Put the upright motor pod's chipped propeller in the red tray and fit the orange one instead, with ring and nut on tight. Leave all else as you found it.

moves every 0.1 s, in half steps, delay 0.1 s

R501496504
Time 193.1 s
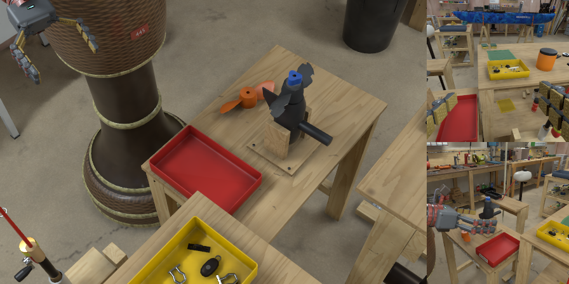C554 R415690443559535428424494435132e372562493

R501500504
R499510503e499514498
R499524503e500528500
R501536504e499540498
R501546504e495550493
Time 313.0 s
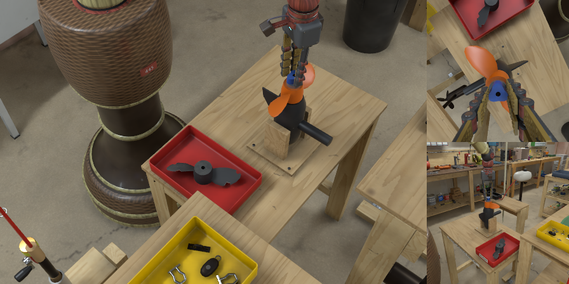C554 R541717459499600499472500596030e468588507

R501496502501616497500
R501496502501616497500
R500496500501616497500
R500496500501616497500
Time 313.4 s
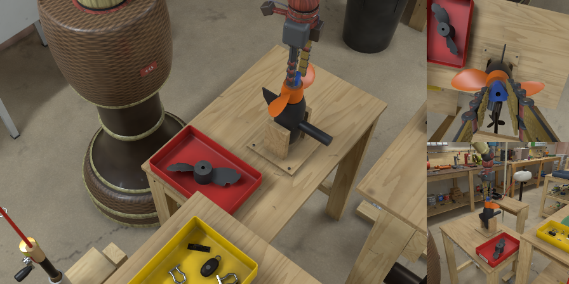C554 R541717459499600500553501585030e468588507

R500496500501616497500
R500496500501614497500
R500496500501614497500
R500496500501616497500
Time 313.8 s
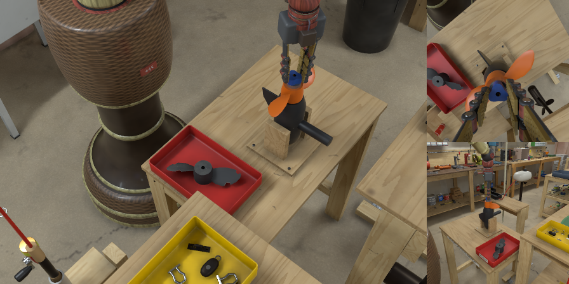C554 R541717459499600500598501518030e469588507

R499496498499616498500
R499496498499616498500
R499496498499616498500
R497496499499616498500
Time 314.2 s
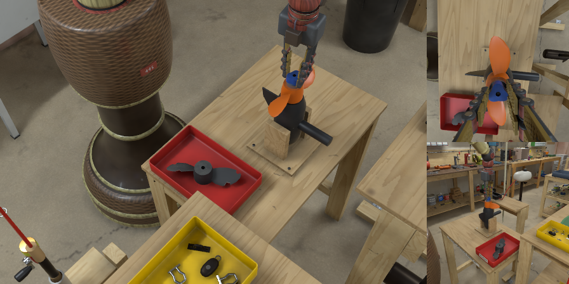C554 R541717459499600500579501439030e469589507

R497496499499616498500
R497496499499614498500
R497496499499614498500
R497496499500606500512
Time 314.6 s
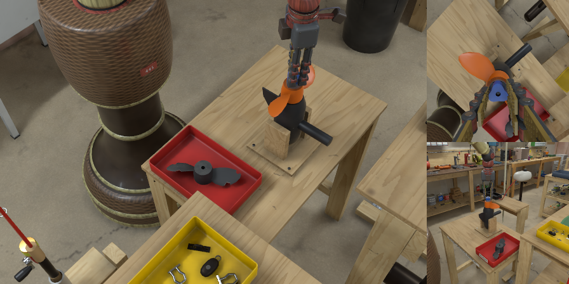C554 R541717459500600501507501400030e468588507

R496496499500568500500
R496496501500526500500
hold
hold
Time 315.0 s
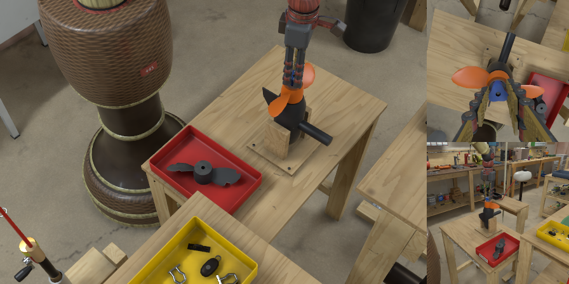C554 R541717459500600501467500406031e468588507

hold
hold
hold
R497498499500494500500
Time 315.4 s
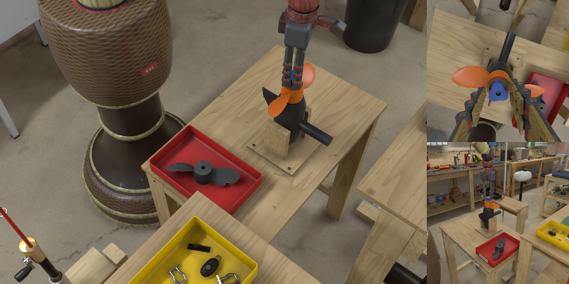C554 R541717459500600500467500406043e468588507

R497496499499458498500
R497496499499418498500
R496496501498398501500
R496496501498394501500
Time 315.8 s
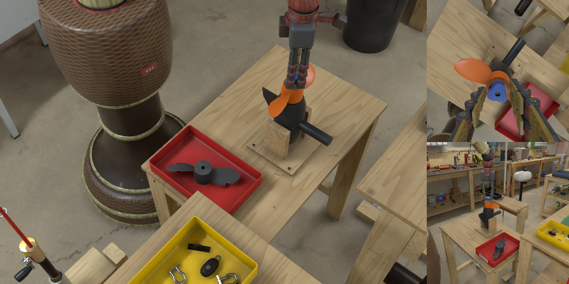C554 R541717459500600500506500400043e468588507

R498496501500394500500
R497496499500396500500
R496498499500396500500
R496496501499394498500
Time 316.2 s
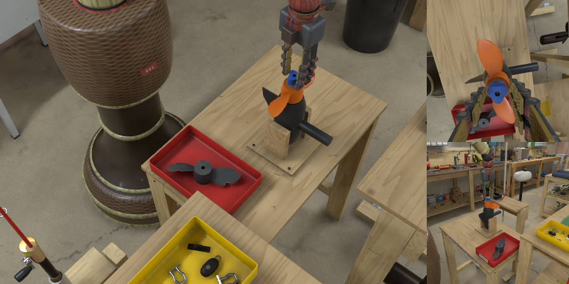C554 R541717459500600500574500433043e468588507

R496496501499394498500
R496496501500396500500
R496498499500396500500
R497496499500402500500
